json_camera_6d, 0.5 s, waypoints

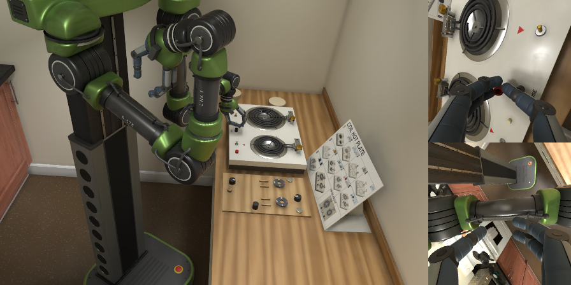R -158 -144 899, -46 53 72, 72 69 -5, 40, tips 0 -29 145, 12 28 146, -12 28 146. L 130 -92 1862, 54 73 43, -84 49 22, 3, tips 0 11 145, 12 -4 145, -12 -14 147. Base. Camera 2049, 6 -78 -62
{"right": {"position": [-0.158, -0.144, 0.899], "rotation": [0.520, -0.493, 0.697, 0.720, 0.692, -0.048], "gripper": 0.040, "thumb": [0.000, -0.029, 0.145], "index": [0.012, 0.028, 0.146], "middle": [-0.012, 0.028, 0.146]}, "left": {"position": [0.130, -0.092, 1.862], "rotation": [0.053, 0.480, -0.876, -0.843, 0.492, 0.219], "gripper": 0.003, "thumb": [0.000, 0.011, 0.145], "index": [0.012, -0.004, 0.145], "middle": [-0.012, -0.014, 0.147]}, "base": [0.000, 0.000, 0.000]}

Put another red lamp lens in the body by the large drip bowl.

{"right": {"position": [-0.158, -0.144, 0.899], "rotation": [0.520, -0.493, 0.697, 0.720, 0.693, -0.047], "gripper": 0.040, "thumb": [0.000, -0.029, 0.145], "index": [0.012, 0.028, 0.146], "middle": [-0.012, 0.028, 0.146]}, "left": {"position": [0.154, -0.095, 1.873], "rotation": [0.515, -0.323, -0.794, -0.254, 0.827, -0.501], "gripper": 0.000, "thumb": [0.000, 0.007, 0.144], "index": [0.012, -0.005, 0.145], "middle": [-0.012, -0.006, 0.145]}, "base": [0.000, 0.000, 0.001]}
